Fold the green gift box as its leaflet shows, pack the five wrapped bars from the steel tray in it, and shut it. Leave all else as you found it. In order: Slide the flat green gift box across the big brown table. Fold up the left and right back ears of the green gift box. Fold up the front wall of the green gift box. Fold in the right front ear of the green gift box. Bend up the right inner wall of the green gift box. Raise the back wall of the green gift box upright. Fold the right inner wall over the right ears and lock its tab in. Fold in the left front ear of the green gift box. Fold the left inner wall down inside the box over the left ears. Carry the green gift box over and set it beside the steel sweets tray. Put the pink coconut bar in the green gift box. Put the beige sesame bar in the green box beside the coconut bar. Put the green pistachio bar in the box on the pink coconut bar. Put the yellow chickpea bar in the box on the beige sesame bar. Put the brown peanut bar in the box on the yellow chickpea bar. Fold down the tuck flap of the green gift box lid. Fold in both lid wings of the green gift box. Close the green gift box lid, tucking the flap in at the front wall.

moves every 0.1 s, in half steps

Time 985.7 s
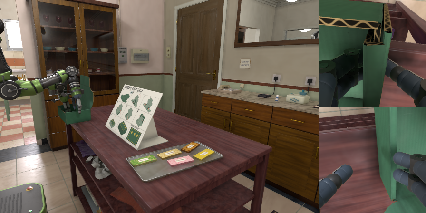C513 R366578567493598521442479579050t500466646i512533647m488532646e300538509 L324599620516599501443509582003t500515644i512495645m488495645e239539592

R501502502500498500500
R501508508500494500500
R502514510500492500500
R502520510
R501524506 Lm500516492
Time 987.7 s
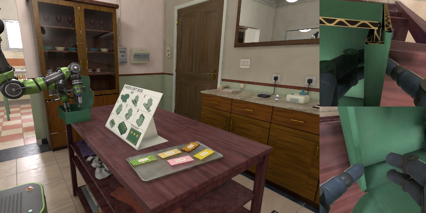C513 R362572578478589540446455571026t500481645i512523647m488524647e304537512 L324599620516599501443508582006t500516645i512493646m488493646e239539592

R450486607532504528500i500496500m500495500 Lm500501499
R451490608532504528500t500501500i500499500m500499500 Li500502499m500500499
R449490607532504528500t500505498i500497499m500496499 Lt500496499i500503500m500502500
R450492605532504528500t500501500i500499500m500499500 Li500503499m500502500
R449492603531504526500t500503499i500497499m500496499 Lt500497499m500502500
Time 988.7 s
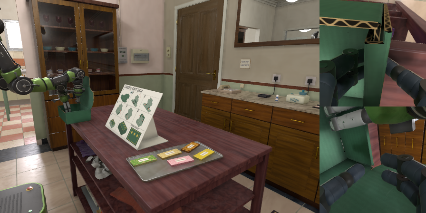C513 R343571617458562566466422552020t500481645i512518646m488518646e308534523 L324599620516599501443508582006t500516645i512493646m488493646e239539591

R463526545
R468528538
R474530531
R484534518
R490536507
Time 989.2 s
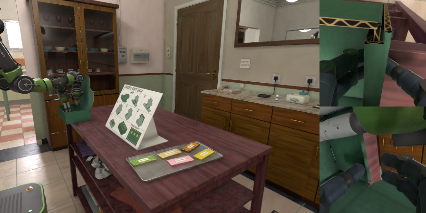C513 R337578626457561566467421552020t500481645i512518647m488518646e307533526 L324599620516599501443508582006t500516645i512493646m488493646e240539591

R496526502
hold
R499504498
hold
hold
hold
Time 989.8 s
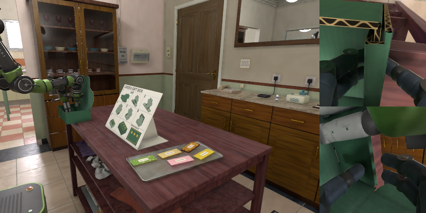C513 R337581626457561566467421552020t500481645i512518647m488518646e307533526 L324599620516599501443509582006t500516645i512493646m488493646e239539591

hold
hold
L497500499
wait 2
R497506499
R497516499
R499522498
R501520497
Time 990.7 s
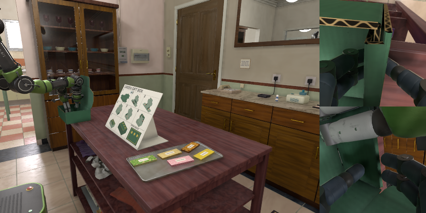C513 R337583626457561566467421552020t500481645i512518647m488518646e307533526 L324599620516599501443509582006t500516645i512493646m488493646e239539591

R501520497
R500518496
R500520496
R498524496
R498522496i500495499
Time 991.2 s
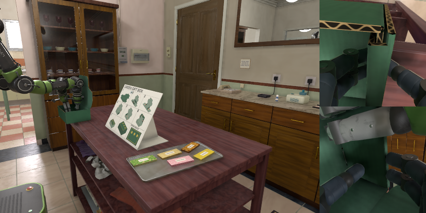C513 R337586625457561567467420550026t500481645i512524648m488524647e307533526 L324599620516599501443508582006t500517645i512493646m488493646e239539592

Ri500492499m500493499
Ri500490498m500490499
Ri500488498m500489499
Ri500486497m500487498
Ri500485497m500486497
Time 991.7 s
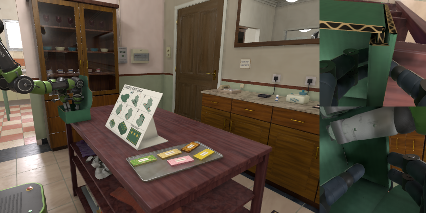C513 R338586625457560568467420550027t500481645i512525648m488525648e307533526 L324599620516599501443508582006t500517645i512493646m488493646e240539592

R498504496i500484496m500484497 Lt500490496i500507497m500506497
R501484493i500483496m500483497 Lt500481491i500514494m500513494
R507462482494502496500i500483496m500483497 L497500499t500474486i500520490m500519490
R516442467492502492500i500485496m500485496
R528428449490502487500i500492497m500492497 Li500520490
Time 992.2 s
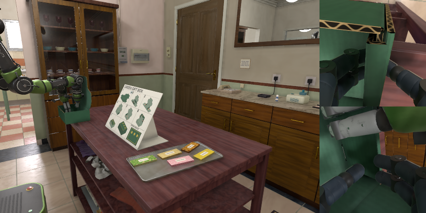C513 R340580622459563566465422553010t500481645i512508644m488508645e306534524 L324599620516599501443509582003t500514644i512494646m488494646e239539591

R535422435488502481500i500505502m500505501
R539426420486504478500i500509503m500509502
R541434408484506474500i500509503m500509502
R540446397484506474500i500506501m500506501 L500492500498500496500
R536458386484504472500 L500480500492500492500
